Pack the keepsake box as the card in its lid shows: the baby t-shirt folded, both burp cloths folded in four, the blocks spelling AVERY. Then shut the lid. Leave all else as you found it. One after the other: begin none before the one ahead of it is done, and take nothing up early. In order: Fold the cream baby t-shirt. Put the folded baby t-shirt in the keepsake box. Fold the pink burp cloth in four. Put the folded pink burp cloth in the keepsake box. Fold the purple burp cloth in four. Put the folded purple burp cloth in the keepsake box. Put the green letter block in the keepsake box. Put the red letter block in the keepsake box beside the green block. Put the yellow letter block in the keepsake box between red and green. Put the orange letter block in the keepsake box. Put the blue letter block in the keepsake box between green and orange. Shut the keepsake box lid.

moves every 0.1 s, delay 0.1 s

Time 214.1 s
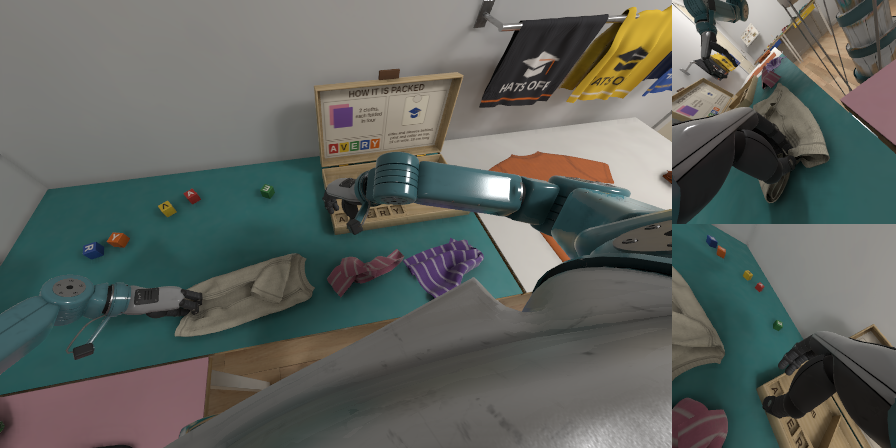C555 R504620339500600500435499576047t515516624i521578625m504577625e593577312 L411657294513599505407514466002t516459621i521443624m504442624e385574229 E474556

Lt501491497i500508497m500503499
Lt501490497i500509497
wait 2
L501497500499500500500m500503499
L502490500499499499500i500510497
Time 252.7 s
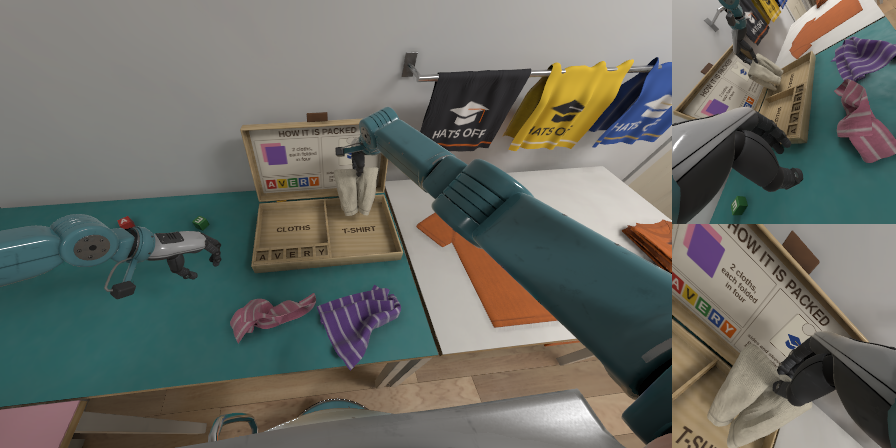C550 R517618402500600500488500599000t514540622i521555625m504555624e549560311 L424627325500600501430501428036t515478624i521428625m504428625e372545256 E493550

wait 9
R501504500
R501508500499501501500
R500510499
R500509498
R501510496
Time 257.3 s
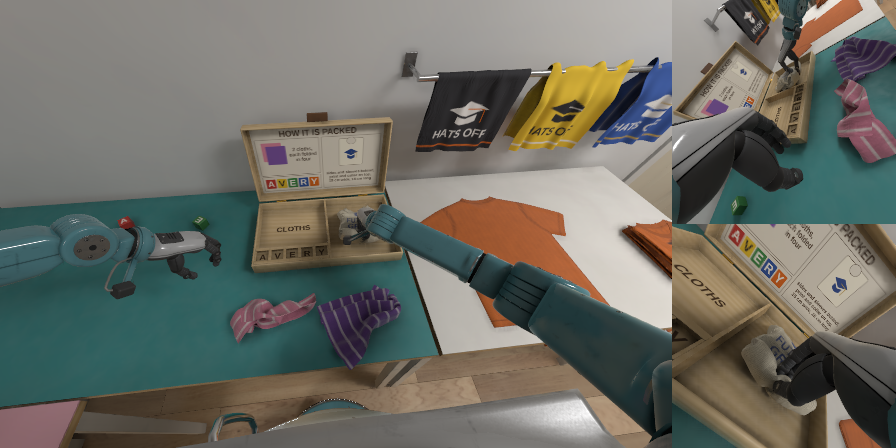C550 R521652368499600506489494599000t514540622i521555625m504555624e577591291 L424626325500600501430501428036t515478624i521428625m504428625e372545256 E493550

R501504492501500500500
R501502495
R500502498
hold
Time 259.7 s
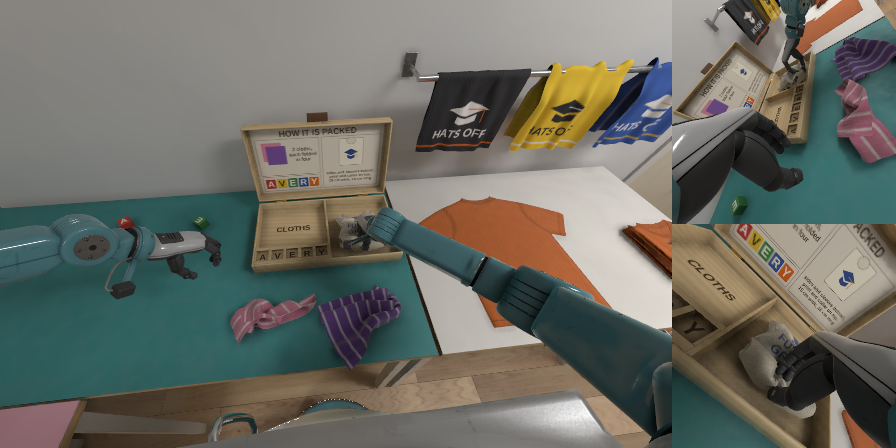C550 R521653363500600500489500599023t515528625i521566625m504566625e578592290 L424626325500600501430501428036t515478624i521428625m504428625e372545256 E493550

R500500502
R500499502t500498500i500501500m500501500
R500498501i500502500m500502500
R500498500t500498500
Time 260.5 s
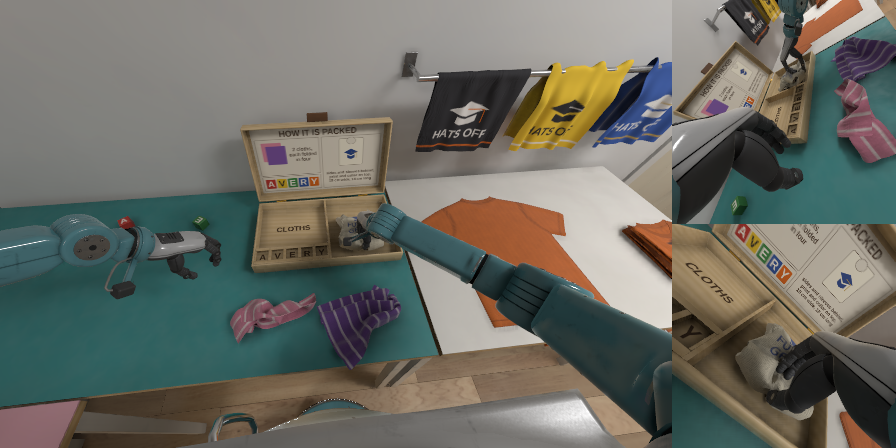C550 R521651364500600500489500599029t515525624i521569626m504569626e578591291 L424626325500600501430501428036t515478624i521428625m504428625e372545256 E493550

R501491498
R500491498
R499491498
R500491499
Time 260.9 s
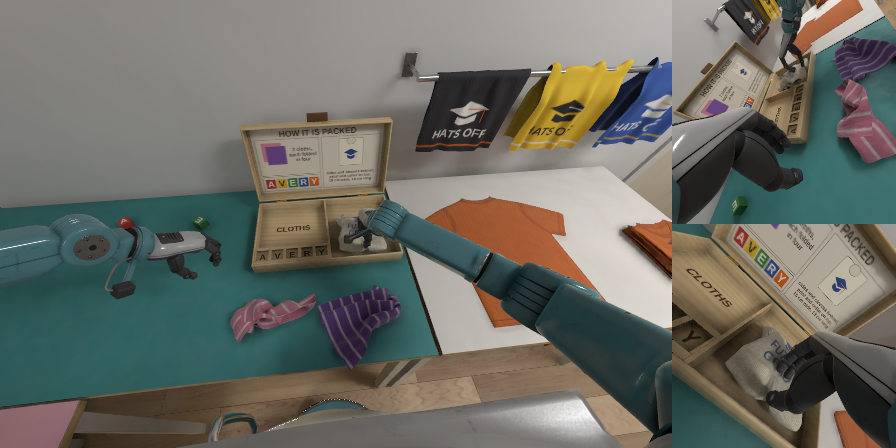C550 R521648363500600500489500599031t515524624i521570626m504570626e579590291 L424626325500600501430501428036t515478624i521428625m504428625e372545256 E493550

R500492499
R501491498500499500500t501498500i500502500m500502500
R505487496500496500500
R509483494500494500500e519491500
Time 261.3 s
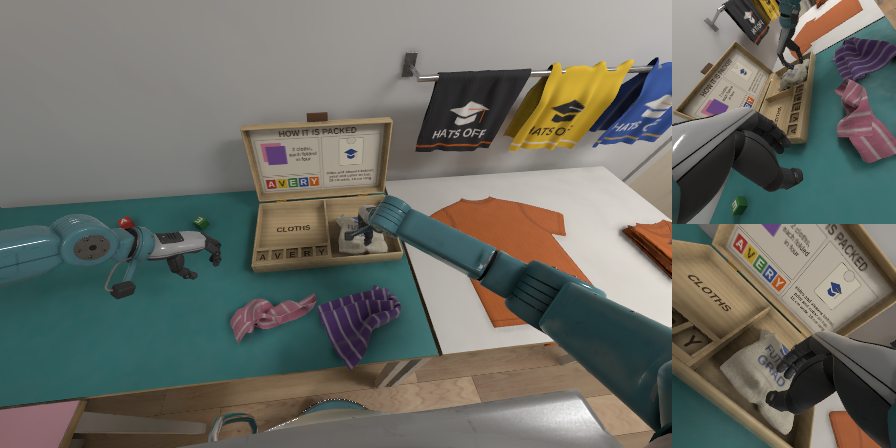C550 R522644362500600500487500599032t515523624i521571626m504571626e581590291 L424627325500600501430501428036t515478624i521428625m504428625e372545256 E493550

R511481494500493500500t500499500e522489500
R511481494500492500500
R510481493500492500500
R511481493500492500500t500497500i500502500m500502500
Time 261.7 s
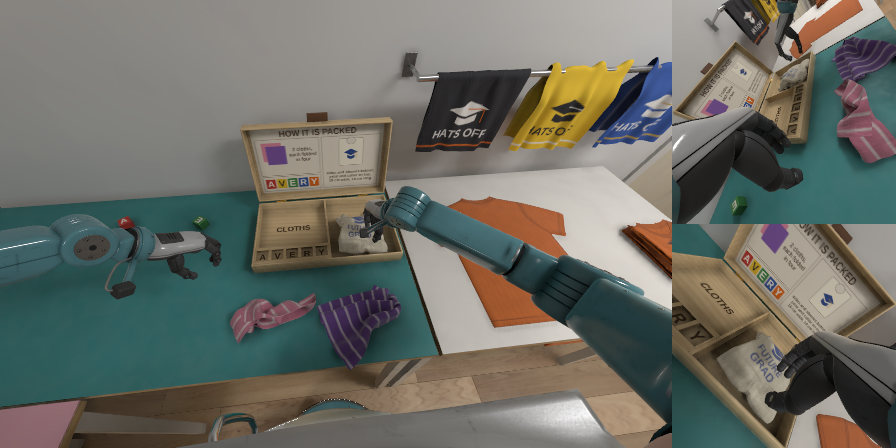C550 R526635360500600500477500597035t515522624i521572626m504572626e589586291 L424627325500600500430501428036t515478624i521428625m504428625e372545256 E493550

R516485492500492500500t500496500i500503500m500503500
R521489492499492500500
R523492491499491500500
R523492491500491500500
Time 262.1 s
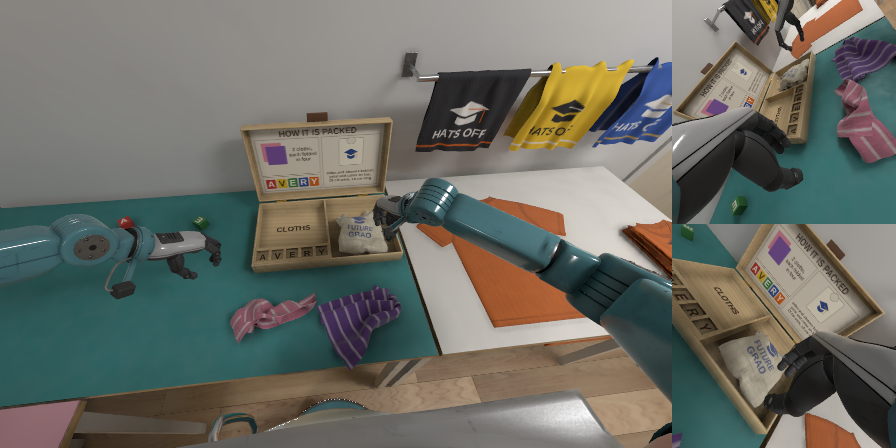C550 R534629356500600500465500594041t515519624i521574626m504575626e599581289 L424626325500600501430501428036t515478624i521428625m504428625e372545256 E493550

R522492491500491500500
R523491491500491500500
R523491491500492500500
R521492492499492500500
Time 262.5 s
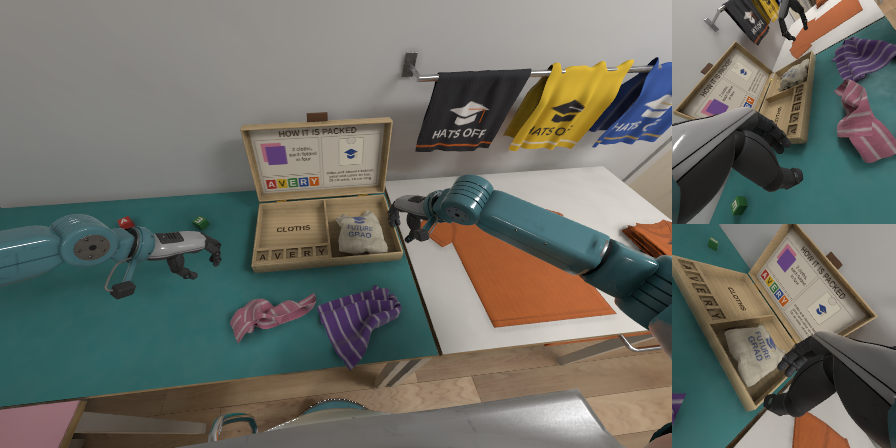C550 R544626352500600501453499588041t515518624i521575626m504575626e609576284 L424626325500600501430501428036t515478624i521428625m504428625e372545256 E493550

R513495495
hold
R500500500500500500500
hold
hold
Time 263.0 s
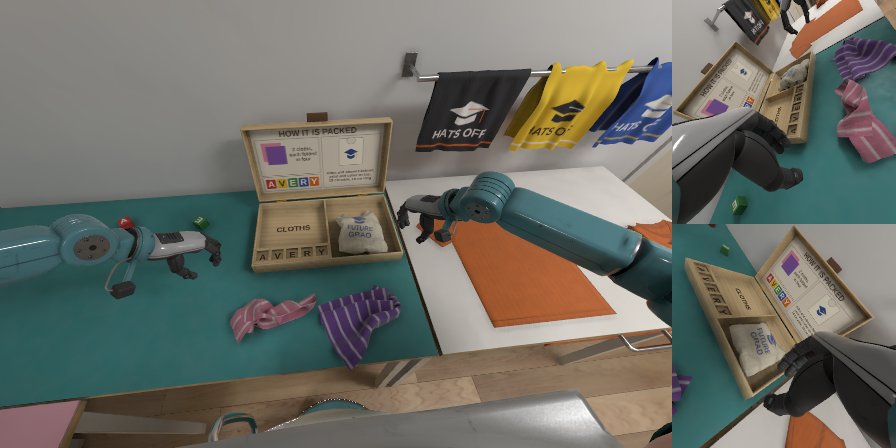C550 R548624350500600500448500585041t515518624i521575626m504575626e615571281 L424627325500600501430501428036t515478624i521428625m504428625e372545256 E493550

B502491495
B506476488
R503502501500500501500 B508462482
R505502502 B509456479
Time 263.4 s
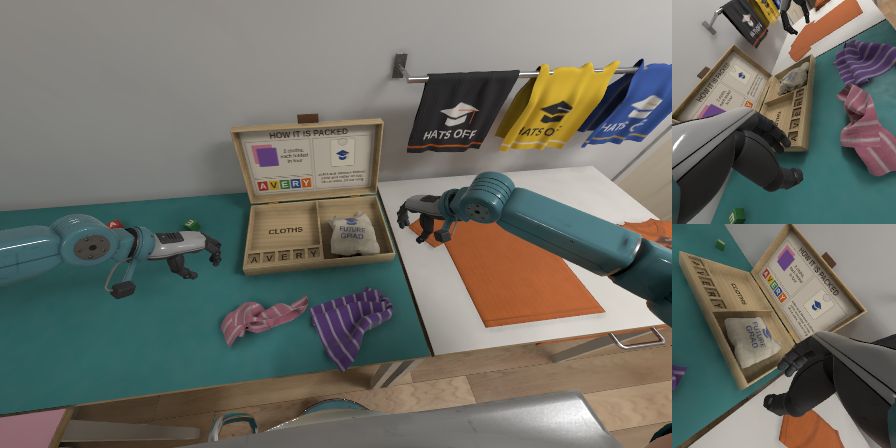C550 R548624351500600500448500585041t515518624i521575626m504575626e613572282 L425627325501600501430501428036t515478624i521428625m504428625e371545254 E493550

B509460480
B506472486
B502489495
hold
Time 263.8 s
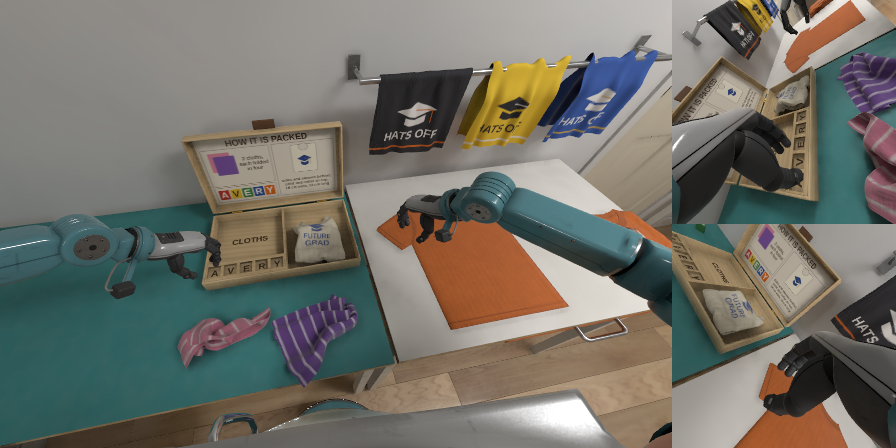C550 R548624350499600500448500585041t515518624i521575626m504575626e613571281 L424626325500600500430500428036t515478624i521428625m504428625e371544255 E493550

hold
hold
hold
hold
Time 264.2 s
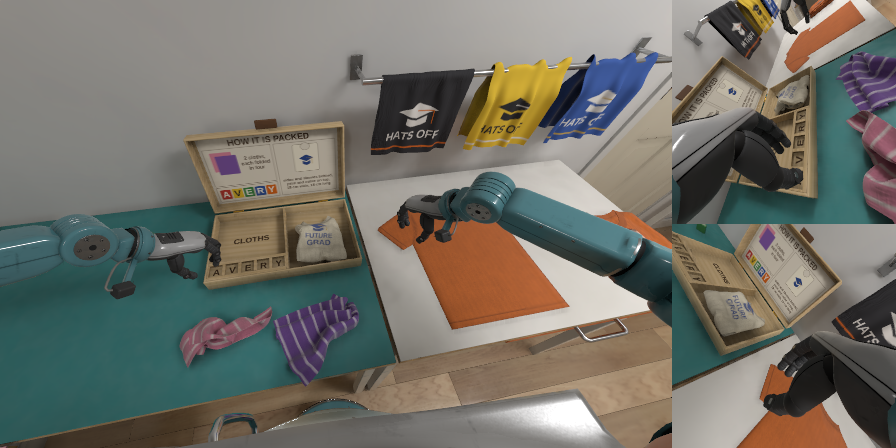C550 R548624351499600500448500585041t515518624i521575626m504575626e615571281 L424627325500600500430501428036t515478624i521428625m504428625e372545256 E493550

hold
hold
hold
R492501502t500504500i500496500m500496500 L513500506500496500500t500497500i500503500m500503500
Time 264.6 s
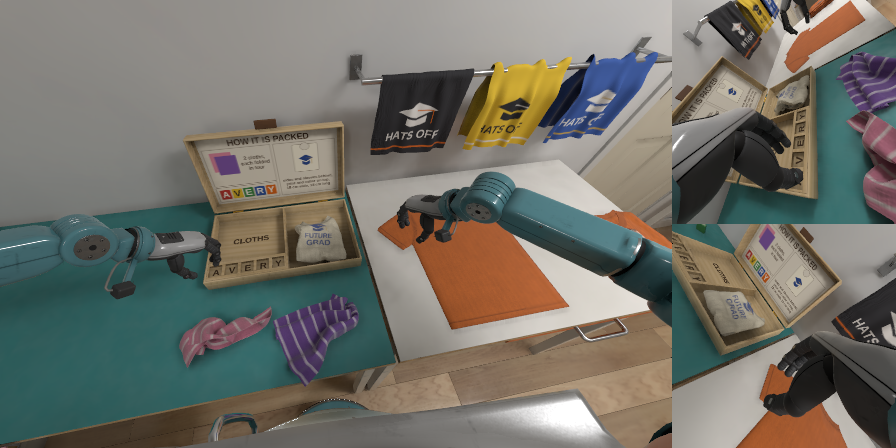C550 R548624351500600500448500585041t515518624i521575626m504575626e615571281 L424626325500600501430501428036t515478624i521428625m504428625e372545256 E493550

R483502503499500501500t500506500i500494500m500494500 L526500512499491499500t500496500i500502500m500501500
R480503504 L532500516499489499500t501490498i500505499m500503499
R481503504499500501500t500506499i500496499m500498499 L531500516499489499500t500498500i500501500m500501500
R480502504t500501500i500499500m500499500 L531499515500489498500t500493498i500505499m500503499
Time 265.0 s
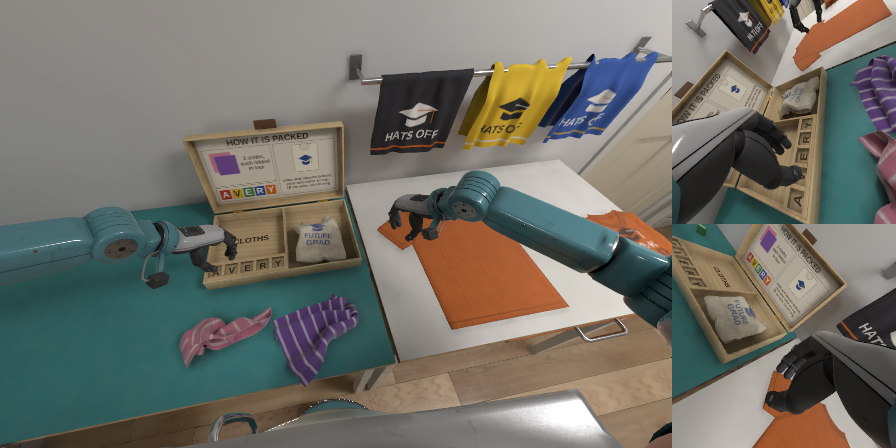C550 R541625352499600499448500585031t515524624i521569626m504569626e611574284 L435627330501600499440500420027t515473624i521431625m504430625e376546262 E493550

R480502504500501501500 L530500514500489498500t500504501i500499501m500501501
R480502504500501502500t500499500 L531500514499489499500t500503501
R480503504499500502500 L531500515499489499500
R480503504499500501500 L530501515499489499500
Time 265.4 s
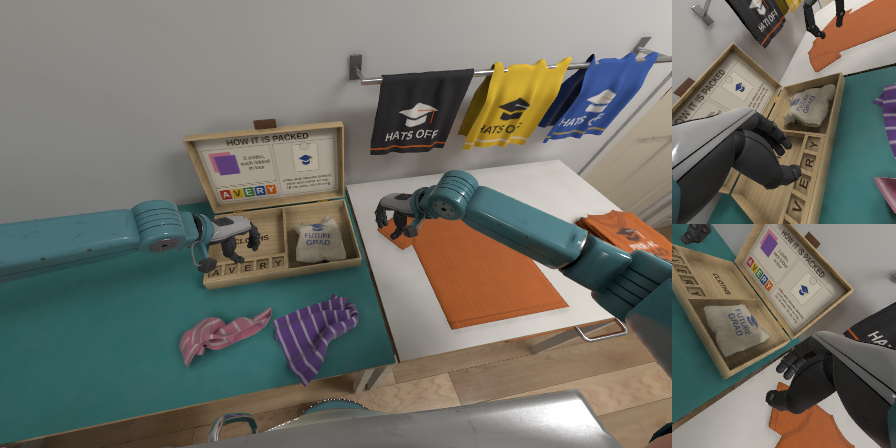C550 R533626353496600498448500586029t515524624i521569626m504569626e605577287 L448626337503600498453500412028t515474624i521431626m504431626e382551271 E493550

R480504504 L528502515499490499500e522509520
R478506504500501501500 L525504515500491499500e522508519
R477508504 L524507516500493499500
R476509504499501501500 L522509516500494498500
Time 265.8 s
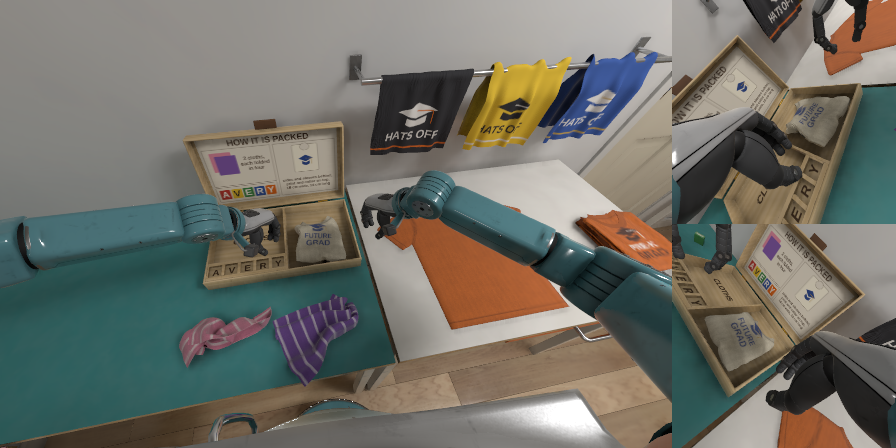C550 R523628355495600497449500586029t515524624i521569626m504569626e597580291 L460628343505600498467500406029t515475625i521431626m504431626e392555280 E493550

R476509505499501501500 L520509516500494499500
R476510504500501501500 L519510516500494499500
R476510504500501501500 L520510516500495499500
R478510504500501501500 L518510514500495499500
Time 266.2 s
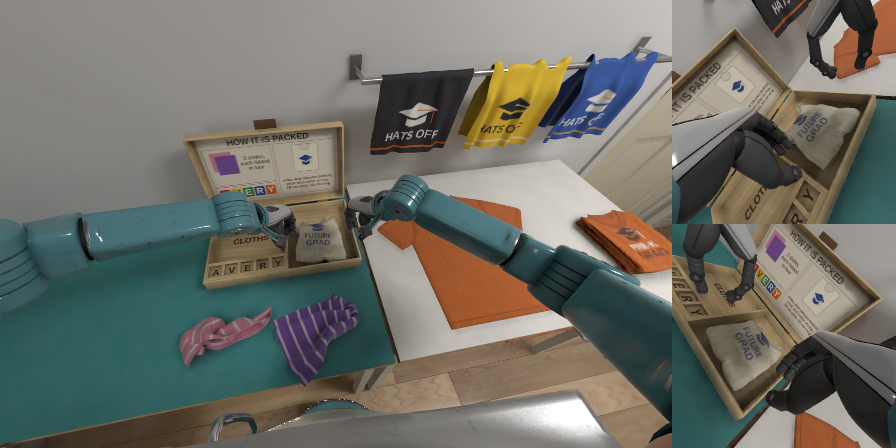C550 R513632357494600496450500587029t515524624i521569626m504569626e588584294 L469632350507600498475499403029t515475625i521431626m504431626e402560286 E493550

R481510504500501501500 L516510513501495499500
R485510502500501501500 L512510509501496499500
R490511501 L509510506
R493511501 L506510504500500500500
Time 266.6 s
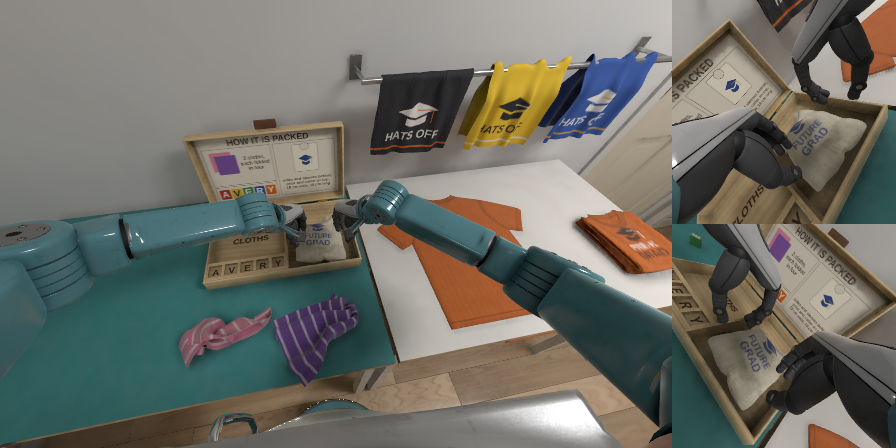C550 R505636358492600496451500587029t515524624i521569626m504569626e580586295 L475636355509600498481500402029t515475625i521431626m504431626e411565289 E493550

R496511500 L504511502
R496510500 L503511501
R497510500 L503511501
R497511500 L503511501e507503501
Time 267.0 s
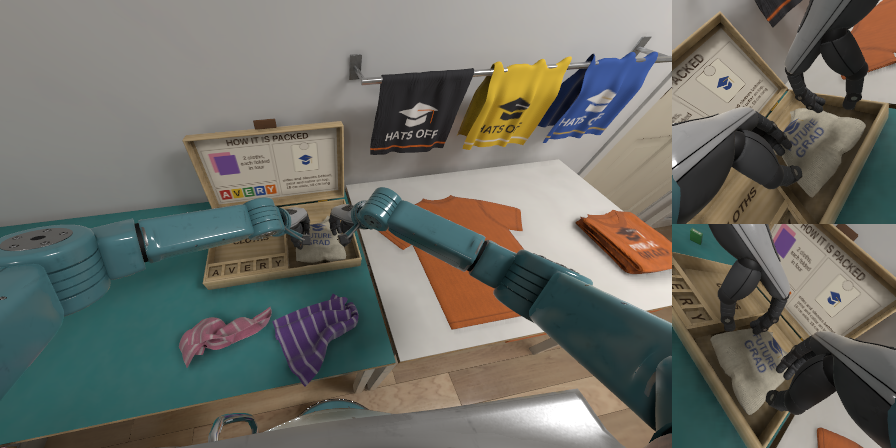C550 R503641358492600496451500587029t515524624i521569626m504569626e577588295 L477641356509600498481500402029t515475625i521431626m504431626e414567289 E493550

R497510500 L503510501
R498506500 L502505501
hold
hold
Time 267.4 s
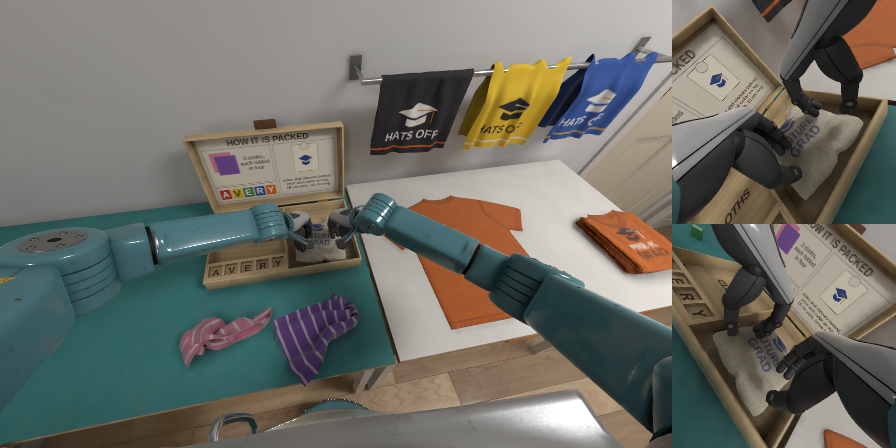C550 R502645358492600496451500587029t515524624i521569626m504569626e575589294 L478644357508600498481500402029t515475625i521431626m504431626e417569290 E493550

L500500500
Ri500499500m500499500 Lt500499500i500502500m500501500
R501503499i500498499 L500503498
R502507496t500506499i500495499m500497499 L500507493
R502510493499500500500t500502501i500499500m500499500 L499510489t500499500
R502510493t500504499i500498499m500498499 L499511488
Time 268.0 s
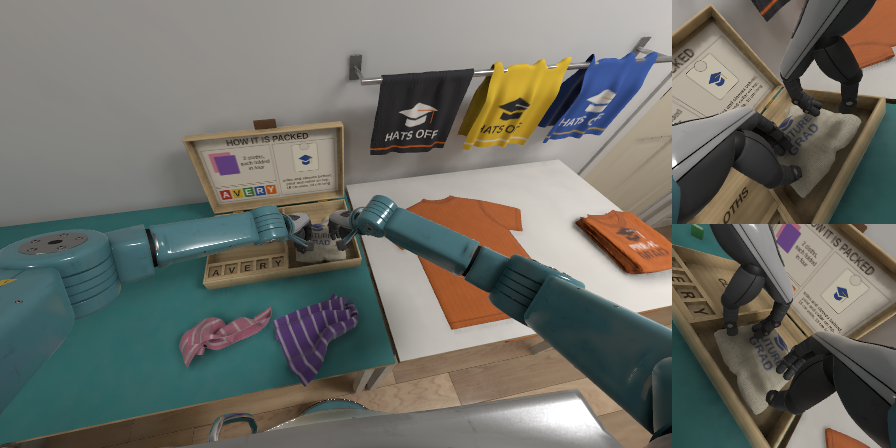C550 R503646358492600496451500587027t515525624i521567625m504568625e575589293 L478646355509600498481500402027t515474625i521433626m504432626e417570289 E493550

R502507495t501511497i500493498m500495498 L499508492
Rt500499500i500501500m501500500
Rm500501501
R500500500
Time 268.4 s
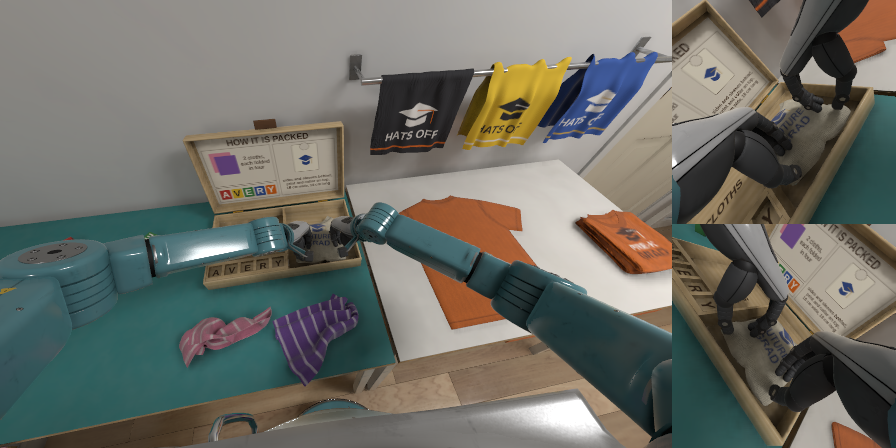C550 R503649356492600495451500587015t516533622i521562624m504564624e576591292 L478649352508600498481500402026t515474625i521433626m504432626e415572287 E493550

Ri500502501
R500502500 L500502500
R500504500 L500504500
R500506500 L500506499
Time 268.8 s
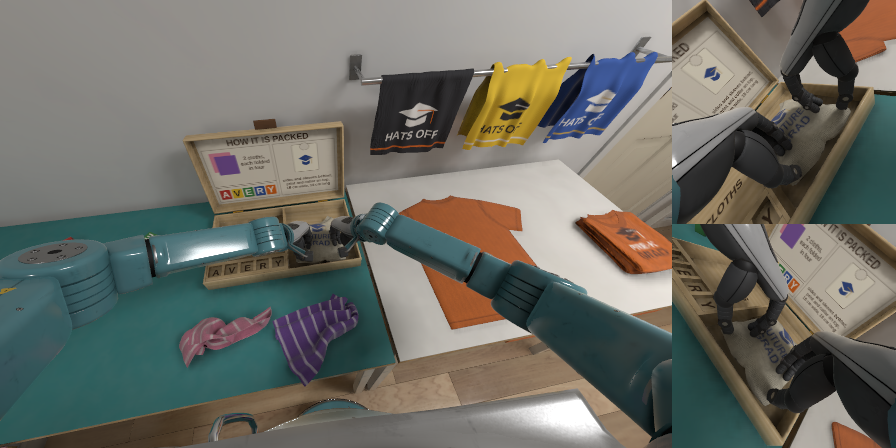C550 R504649356492600495451500587025t515527624i521567625m504566625e576591292 L478649352508600498481500402026t515474625i521433626m504432626e416572287 E493550

R500506500 L500506500
R500506500e500499501 L500505500
R500506500 L500505500
R500505500 L500506500
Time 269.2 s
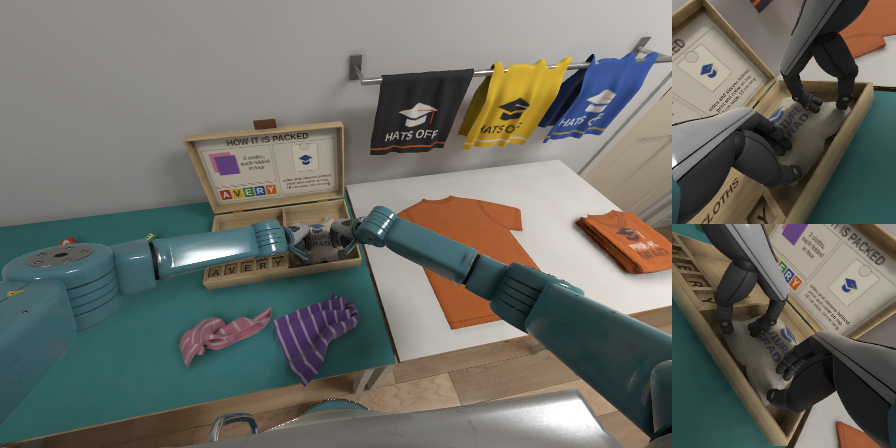C550 R503652355492600495451500587025t515527624i521567625m504566625e575591292 L478652352508600498481500402026t515474625i521433626m504432626e416574287 E493550

R500505500 L500506500
R500506500 L500506500
R500506500 L500506500
R500506500 L500506500
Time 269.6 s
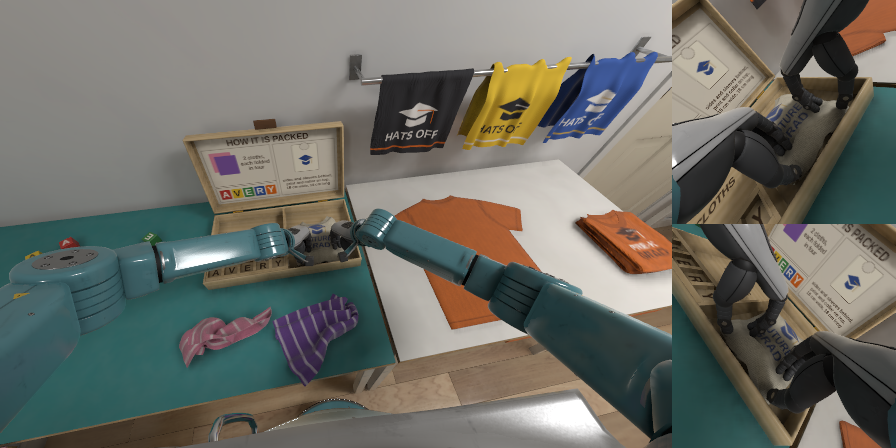C550 R504654356492600495451500587025t515527624i521567625m504566625e575591292 L478654352509600498481500402026t515474625i521433626m504432626e417575287 E493550

R500500500 L500500500m500500499
hold
Rm500501500
Li500499499
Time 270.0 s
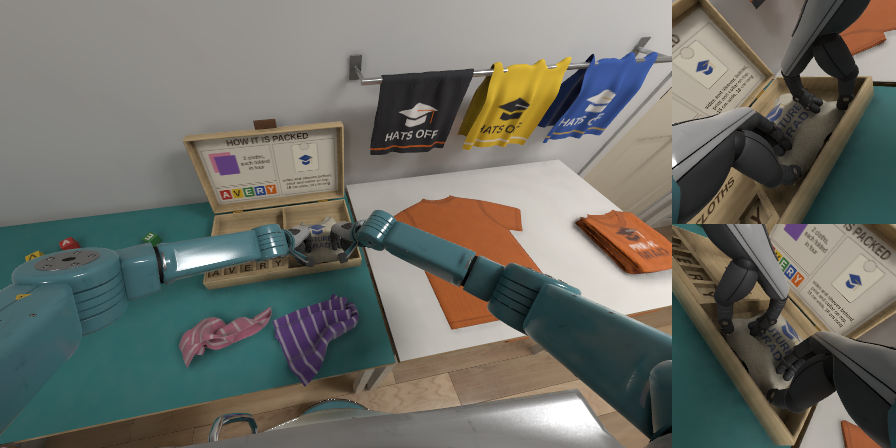C550 R504654356492600495451500587025t515527624i521567625m504566625e574591292 L478654352509600499481500402026t515474625i521433626m504433625e418575287 E493550

Lm499500501
hold
R499500500
hold
R499501500 L500501500i501499501
R500502500
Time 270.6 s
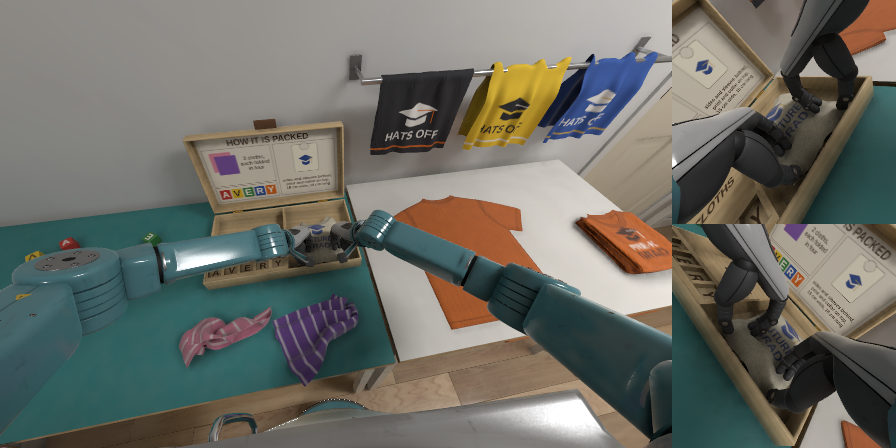C550 R503654356492600495451500587025t515527624i521567625m504567625e574591292 L478654352508600498481500402026t515474625i521433625m503433625e418575287 E493550

R500502500 Li501500501m501500500
R500502500m501500500 L500502500
hold
R500502500
L500501499i499499500
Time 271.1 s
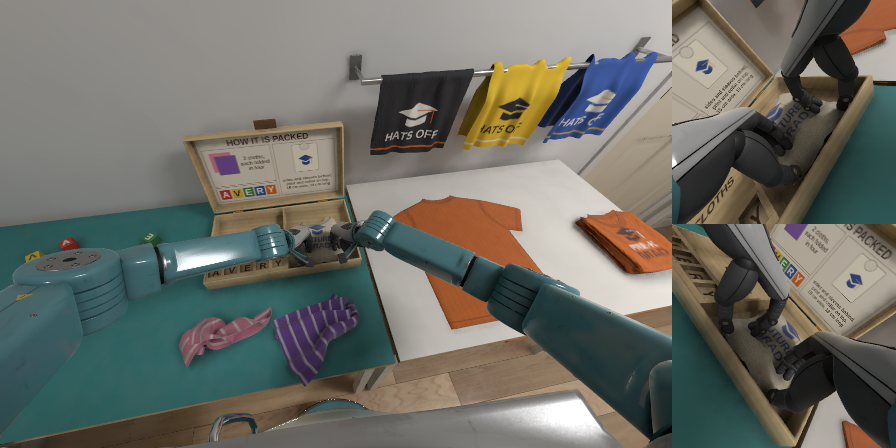C550 R503655356492600496451500587025t515527624i521567625m505567625e574592292 L478655352508600499481500402026t515474625i522433626m504433625e418575287 E493550

hold
Rt500500501i501501500m499500500
L500502500
hold
Ri500501500m500501500 Lm499500500
Lt499500499
hold
Rt500500499
hold
R500502500501500501500 L500502500501500500500t500499500i500502500
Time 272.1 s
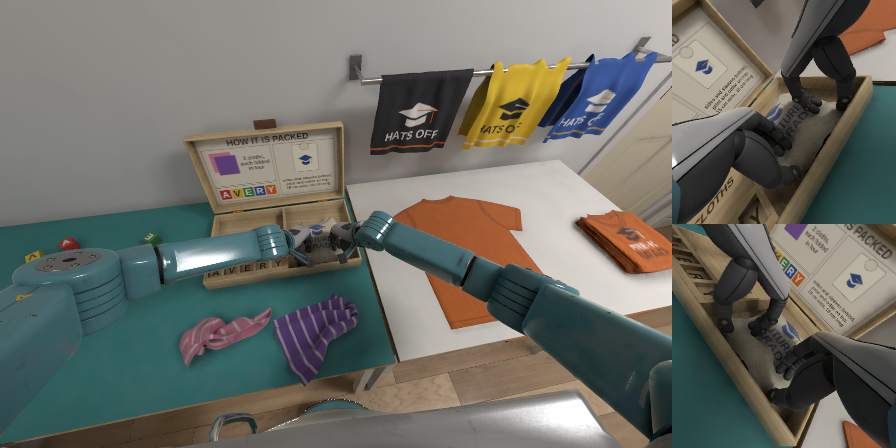C550 R503655356492600495451500587025t515527625i521567625m504567625e574592292 L478655352509600499481500402026t515474624i521432625m504433625e418576287 E493550

R500503499504501502500i499501500m500500501 L500502499503499499500t501493499i500506499m501503500
R500503499505501502500 L500503499504499499500t502486497i500510498m501505499
Lt502484496i500511497m501506498
L500502500501500499500t501485496i500510497m500506498
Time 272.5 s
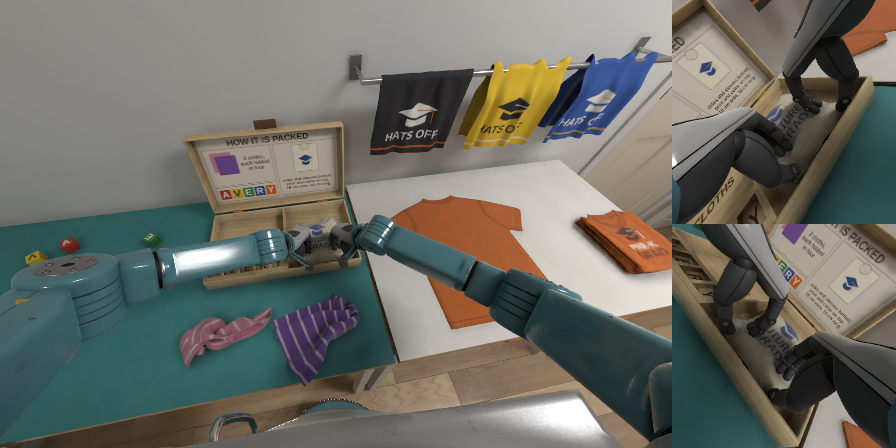C550 R503655356490600500452495588024t514528624i521567625m504567625e575593290 L478655352509600502482504402018t516469623i521437625m504435625e417577285 E493550

R500503500501500501500t501506499i500496499m500498499 L500502501501500499500t500492498i500506498
R500503501t502513497i500492498m500495498 L500502502502500500500t500493498i500506498m500504500
R499503502502501501500t502519495i500489497m500494498 L500502502502500500500t500492498i499507498
R499503502i500491497m500494498 L500502503502500499500t501491497i499508498m500504500
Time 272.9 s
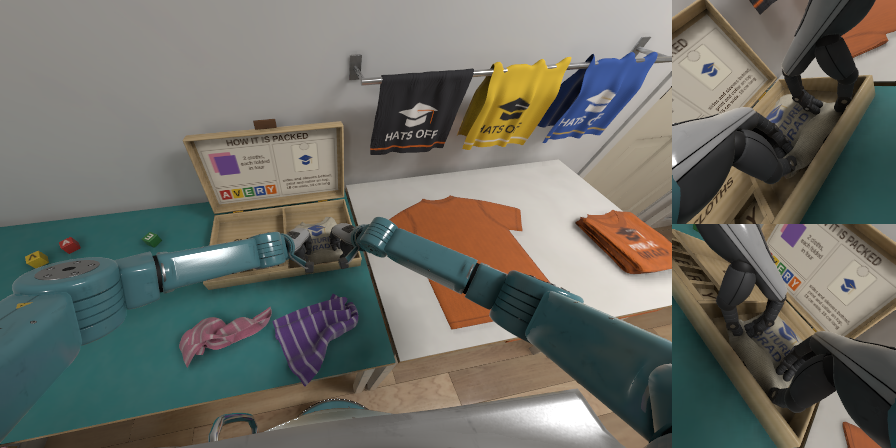C550 R503655356489599501452494588018t515531623i521564624m504565625e575593289 L478655352510599505482507402004t516460621i521442623m504440623e417578285 E493550

R499503502502500501500t501510497i500493498 L500502503t501490497i499508498m500504499
R499502502502500501500t501507498m500496500 L500502503502499500500t501489496i500509497m500504499
R499503502502500501500i500494499m500497500 L500503503i500510497m500504499
R499503502t501508497i500493498m500496499 L500503503502500500500t501488496
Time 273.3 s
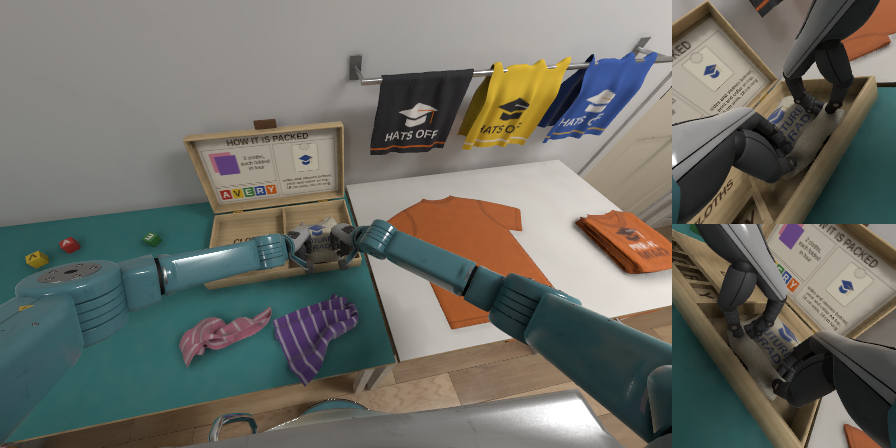C550 R502656357488599504453490588003t516541621i521558623m504560623e575594289 L478656353511599508482509402002t516460622i521443624m504443624e417579284 E493550

R499503502502500501500t501509497i500492498 L500502502502500500500
Rm500496499 L500502502502500499500t501487495i499510496m500503499
R500503501502501501500 L500503501502500499500m500504499
Rt500510496i499492497 Lt501486495
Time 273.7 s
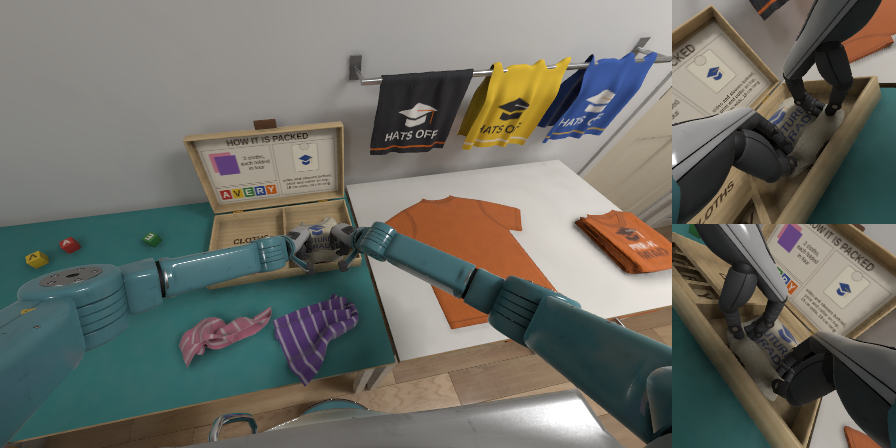C550 R502656358486599507453487587002t517541621i521558624m504558623e575595288 L478656354511599510482512402002t517461622i521444624m504444624e417580283 E493550

R500503501t500511496i499491497m500496499
Li500511496
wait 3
Rt501512496 L500502501
R500499501500499500500 L500498501500499500500
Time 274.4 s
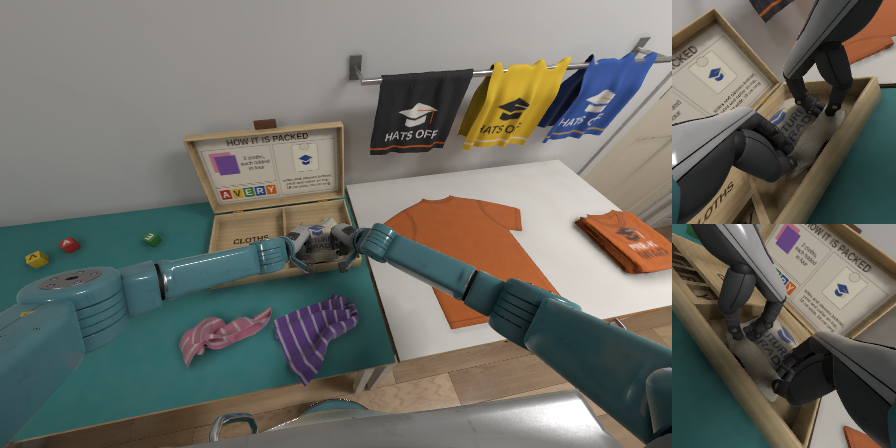C550 R502656358486599508454486587001t516541622i521557624m504557624e575595287 L478656354512599512482514403001t517461623i521444625m504445624e417581283 E493550

R501494502500498500500 L500494502
R501491502500498500500i500490497m501496499 L500491502500499500500t501485495
R500489502500498500500t500509497i500492497 L500490501500498501500m500504499
R500489502500498500500t500503499i500495499m500498500 L499489501m500504498
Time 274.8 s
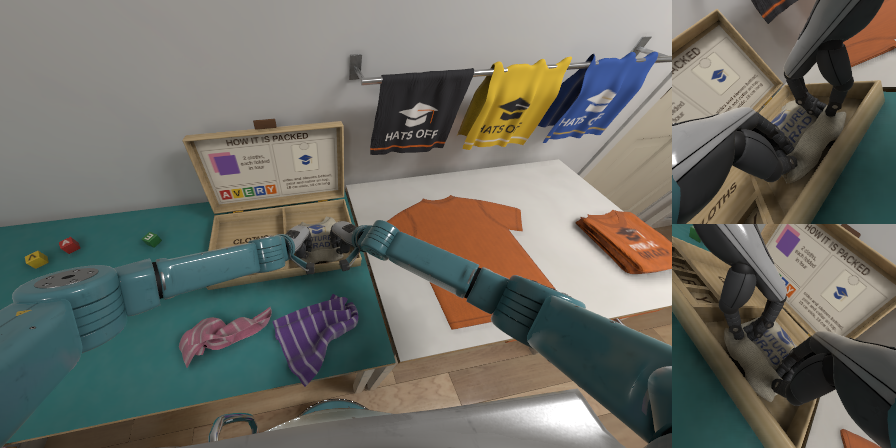C550 R502654358485599508452486586001t517542622i521558624m504557624e576594288 L478653354511599512484513402001t517460623i522444625m504445624e416580283 E493550

R500488503t499502500i500496499m500499500 L500488502501499500500i499512495m500505498
R500487504500499500500 L499487504t501485494i499513495
R500485505m500498499 L499486504
R500485505501500501500t500504499 L499485505501500500500
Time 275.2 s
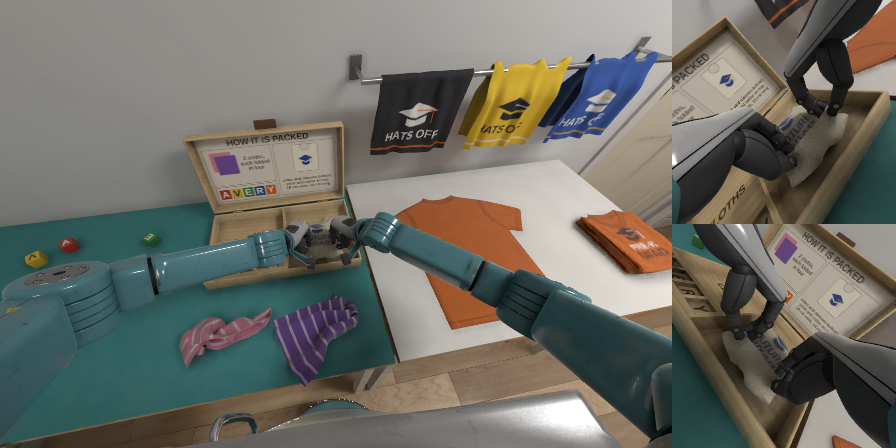C550 R502649359485599508450486585002t516540623i521557625m504556625e578592290 L478648355511599513485514402000t517460623i522444625m504446624e415578283 E493550

R499484506i499496499 L498485505
R500485506501500500500 L498484505501500500500t501485494
R499484506501500500500 L498484506501499499500e496490504
R499484507501500501500t500505499 L499485506501500499500
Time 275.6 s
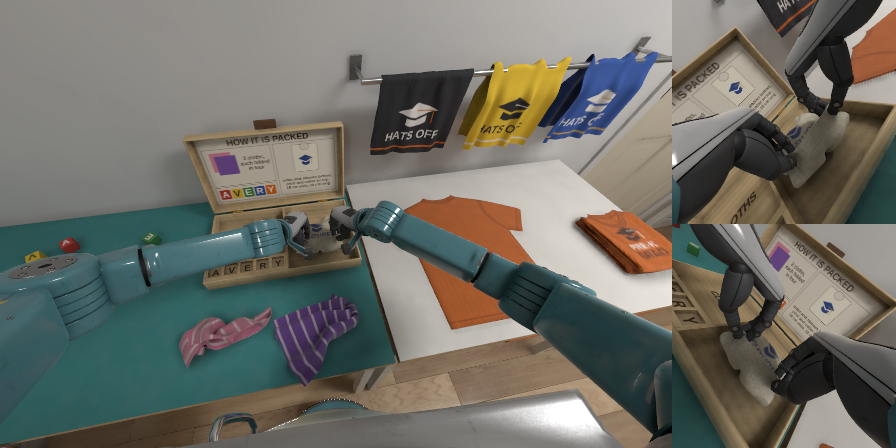C550 R502642361485598509450485585001t516540623i521557625m504556624e578590292 L477641357510598514485516402000t516459623i522444625m504447624e413575284 E493550

R499484508501500501500 L498485507502500500500
R499485509502500501500 L498485508
R499484511t500505498i500495498m500498499 L498484510502500500500
R498484512502500501500m500498500 L497484512503500500500
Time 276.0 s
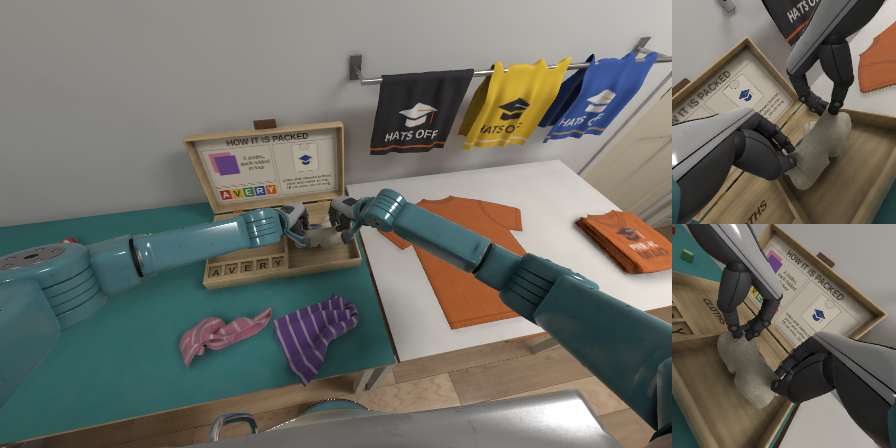C550 R501635365483598511450482585001t516540624i521557625m504556624e579588294 L476635360511598516486518403000t516459623i522444625m504447624e411572286 E493550

R498485512502501501500 L497484512
R498485513502501501500 L497484512502500499500
R498484513502500501500 L498484512503500499500i498513495
R498484513502500501500 L497485512
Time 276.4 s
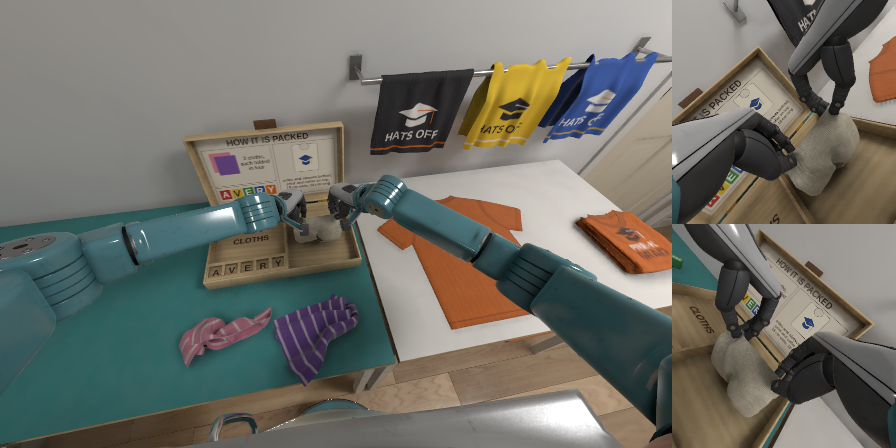C550 R501628370482597514451479585001t516540623i521556625m504555625e577585297 L475628366512597520486521403000t516459623i522444625m504447624e411568287 E493550

R498485512502500502500 L497485512502499500500
R499486512502500502500 L498485511503499499500m501504499e500491504
R498486511502500501500 L498487511
R498487511502500501500 L497487511502500500500
